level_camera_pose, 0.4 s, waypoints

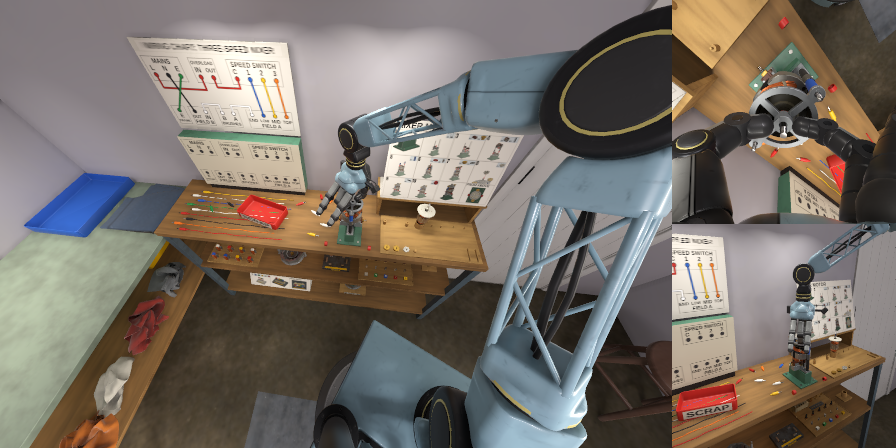R 58 623 544, 0 100 -1, -79 -1 -62, 19, tips 0 -23 158, 30 123 158, 0 19 160, -30 125 157. Camera 806, 0 81 58, 100 0 0
R514656386500600499421499438019t500500500i500500500m500500500r500500500

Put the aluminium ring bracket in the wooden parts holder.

R514653386500600499421499438003t500503498i500490508m500493496r500491508
